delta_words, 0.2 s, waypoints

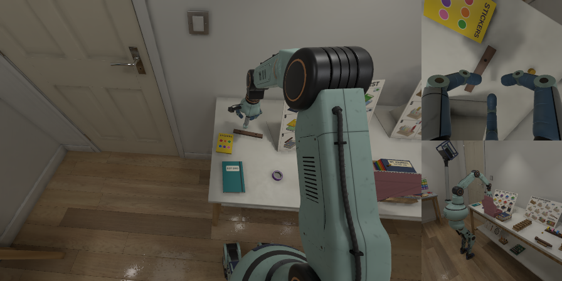R 169 653 552, -1 100 8, 22 -8 97, 37, tips 0 -28 134, 23 13 132, -23 13 132. Base. Head 0 56. Camera 726, 0 83 56, 100 0 0

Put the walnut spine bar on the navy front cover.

R right 10 near 13 tipaway 1 cw 1 open 2t500500499i501501500m499500500 B500500500 E500500
